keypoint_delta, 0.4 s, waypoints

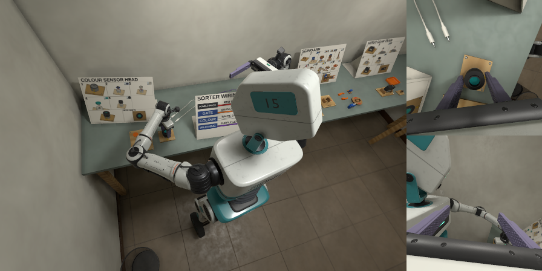R 234 629 631, -79 7 -61, -60 8 79, 128. L -132 1119 653, 0 100 0, 63 0 -78, 58. Base. Camera 1165, 8 86 50, 100 -10 0

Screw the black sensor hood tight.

R500500500 L500500500529499556471499445
